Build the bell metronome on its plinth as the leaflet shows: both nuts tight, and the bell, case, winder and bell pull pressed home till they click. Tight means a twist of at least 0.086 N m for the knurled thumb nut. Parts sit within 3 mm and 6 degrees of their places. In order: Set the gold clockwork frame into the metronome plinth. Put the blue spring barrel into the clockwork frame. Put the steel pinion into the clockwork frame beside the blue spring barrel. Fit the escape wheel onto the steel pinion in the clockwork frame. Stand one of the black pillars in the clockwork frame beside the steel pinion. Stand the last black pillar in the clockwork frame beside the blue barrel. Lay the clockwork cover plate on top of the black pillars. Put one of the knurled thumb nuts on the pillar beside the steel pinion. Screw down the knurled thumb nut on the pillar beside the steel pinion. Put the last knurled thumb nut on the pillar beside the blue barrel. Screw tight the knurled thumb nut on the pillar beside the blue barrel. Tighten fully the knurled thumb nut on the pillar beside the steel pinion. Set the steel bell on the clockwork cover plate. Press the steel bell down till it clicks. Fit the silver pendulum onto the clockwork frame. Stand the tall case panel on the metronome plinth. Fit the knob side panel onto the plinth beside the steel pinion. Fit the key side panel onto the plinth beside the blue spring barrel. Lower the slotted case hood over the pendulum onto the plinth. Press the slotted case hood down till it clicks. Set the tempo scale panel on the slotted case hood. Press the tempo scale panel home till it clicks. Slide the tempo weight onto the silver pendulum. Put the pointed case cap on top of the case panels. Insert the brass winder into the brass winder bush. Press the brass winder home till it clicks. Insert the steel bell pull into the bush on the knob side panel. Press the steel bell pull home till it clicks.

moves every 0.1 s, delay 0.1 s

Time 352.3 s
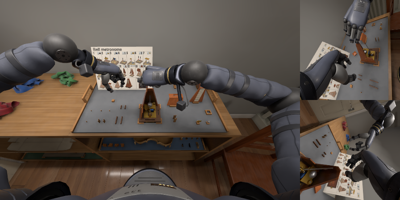C550 R499577345480577561402479494012t515533624i524560625m506561625r490540566l479540559e610559304 L465576340500600500424500435022t515479625i515427626m506456574r490460566l478461560e378544285 E500550

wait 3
L500501500
hold
R500500500
hold
hold
B500500496
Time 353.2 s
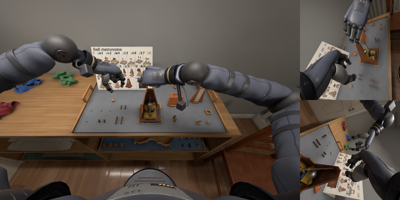C550 R500577345480577561402479494012t515533624i524560625m506561625r490540566l479540559e610559304 L465577340500600500424500435022t515479625i515427626m506456574r490460566l478461560e378544285 E500550

B500500485
B500500469
R502500500 L502500501 B500500454
R503500500 L503500501 B500500442
L503500500 B500500433
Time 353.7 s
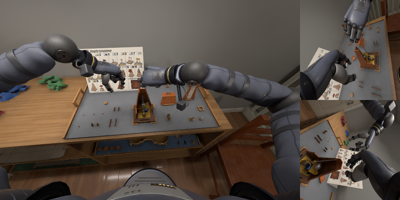C550 R500577345480577561402479494012t515533624i524560625m506561625r490540566l479540559e608559307 L465577340500600500424500435022t515479625i515427626m506456574r490460566l478461560e377544283 E500550

L502500499500501500500 B500500429
B500500430
L500499500 B500500436
L499499500 B500500444
B500500456
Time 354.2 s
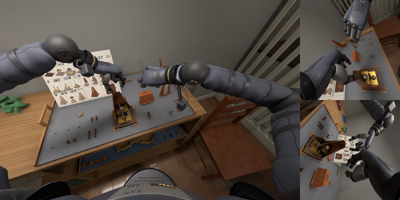C550 R500577345480577561402479494012t515533624i524560625m506561625r490540566l479540559e608559306 L465577340500600499424500435022t515479625i515427626m506456574r490460566l478461560e377545283 E500550

B500500471
L498500499 B500500487
R498500500 L497500499501499500500
hold
L499500500500500500500
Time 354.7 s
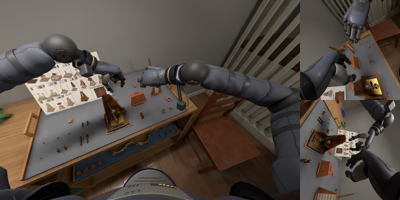C550 R500577345480576561402479494012t515533624i524560625m506561625r490540566l479540559e610559304 L465577340500600500424500435022t515479625i515427626m506456574r490460566l478461560e378545286 E500550

L501500500
hold
hold
R499499499
hold
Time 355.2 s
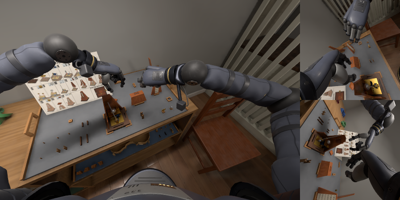C550 R500577345480577561402479494012t515533624i524560625m506561625r490540566l479540559e610559304 L465577340500600500424500435022t515479625i515427626m506456574r490460566l478461560e378545285 E500550

hold
hold
Lt500503500i500496500m500500503
Lt500512502i502486502m499500518
Lt500524501i505475501m498475543
Lt501529498i507474498m499450546
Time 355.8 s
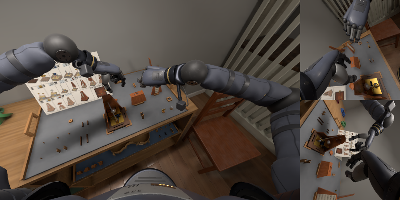C550 R499577345480576561402479494012t515533624i524560625m506561625r490540566l479540559e610559304 L465577340500600500424500435033t514486626i516418627m506457585r490460566l478461560e378545285 E500550

Lt501522497i506481497m501440531
Li504491498m502463510
Lm501480500
hold
Lm500495500
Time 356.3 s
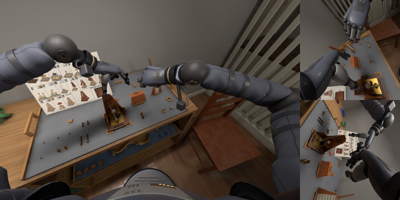C550 R499577345480577561402479494012t515533624i524560625m506561625r490540566l479540559e610559304 L465577340500600500424500435096t515512623i523395624m506397625r490460566l478461560e378545285 E500550

L501500502t500490501i500509501m500508500
L505500510502501501500t500483501i500515501m500513500
L509500519505501501500i500514501
L513500528507502501500t499487500i500511500m500512500
L516500534508502502500t499486500i500512500m500512500
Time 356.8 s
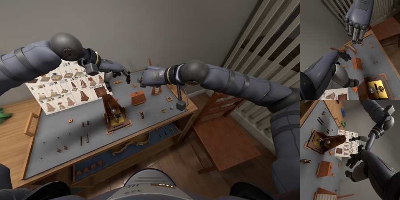C550 R500577345480576561402479494012t515533624i524560625m506561625r490540566l479540559e610559304 L468577348499600506423503436071t515495624i523411626m506408625r490460566l478461560e382545291 E500550

L518500538509502503500t500485500i500511500m500512500
L519500540510502502500t500487500i500511500m500512500
L519500541510503502500t500490500i500512500m500512500e522498521
L518500540510503502500t500491500i500512500m500512500
L518499540510502502500t500495500i500505500
